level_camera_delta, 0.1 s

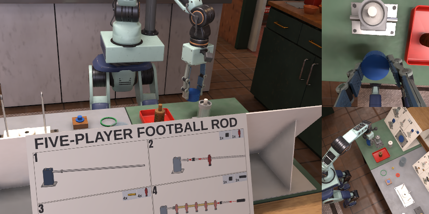R 160 583 1150, 1 100 0, -82 0 -57, 53. Camera 686, 4 50 87, 100 -7 0

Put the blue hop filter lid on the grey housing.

R511457475500500500489
